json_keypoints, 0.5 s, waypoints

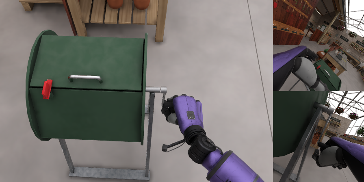R 673 -563 500, 46 -9 -88, 65 -64 41, 0, tips 61 111 182, 35 69 116, 9 70 114, -17 66 103, -38 66 95. L 638 23 1190, 19 -91 -38, -97 -22 4, 168, tips 26 18 216, 37 -182 218, 7 -183 219, -22 -184 213, -49 -181 180. Camera 387 -99 1746, 34 -30 -89, -67 -74 -1
{"right": {"points": [617.2, -552.6, 605.9, 666.3, -556.9, 496.1, 679.3, -569.7, 504.2], "thumb": [60.9, 110.9, 181.8], "index": [35.5, 69.4, 116.3], "middle": [9.4, 69.6, 113.9], "ring": [-17.1, 65.7, 102.9], "little": [-38.3, 66.0, 95.4]}, "left": {"points": [615.5, 131.3, 1234.9, 546.9, 1.6, 1193.8, 730.0, 43.4, 1185.7], "thumb": [26.3, 18.5, 216.2], "index": [36.9, -182.4, 218.3], "middle": [7.0, -182.9, 219.2], "ring": [-21.9, -184.0, 212.7], "little": [-49.1, -180.8, 180.0]}}

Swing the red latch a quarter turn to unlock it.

{"right": {"points": [614.1, -549.7, 604.8, 614.1, -505.4, 462.0, 728.8, -619.0, 538.4], "thumb": [27.8, -16.5, 217.3], "index": [36.9, 177.0, 219.9], "middle": [7.1, 168.8, 219.5], "ring": [-21.3, 179.6, 213.1], "little": [-51.8, 170.3, 185.9]}, "left": {"points": [615.3, 131.3, 1235.2, 546.7, 1.5, 1194.1, 729.8, 43.4, 1186.2]}}
